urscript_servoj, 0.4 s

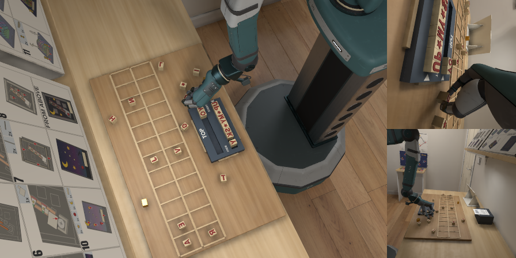R joints 1 66 125 -64 -55, 518 -30 41, 42 -50 -76, 77 64 0, 9, tips 15 29 124, 15 62 125, 6 44 73. Torso joints 779. Base. Camera 753 526 1206, -17 -35 -92, -92 38 2
servoj([0.0246, 1.1577, 2.1855, -1.1233, -0.9614])
rq_move(231)
set_thumb([0.015, 0.029, 0.124])
set_index([0.015, 0.062, 0.125])
set_middle([0.006, 0.044, 0.073])
set_torso([0.779])
set_base([0.000, 0.000, 0.0000])

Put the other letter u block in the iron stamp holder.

servoj([0.0336, 1.1094, 2.1717, -0.9780, -0.8193])
rq_move(255)
set_thumb([0.015, 0.032, 0.124])
set_index([0.016, 0.059, 0.125])
set_middle([0.006, 0.044, 0.070])
set_base([0.000, 0.000, 0.0001])
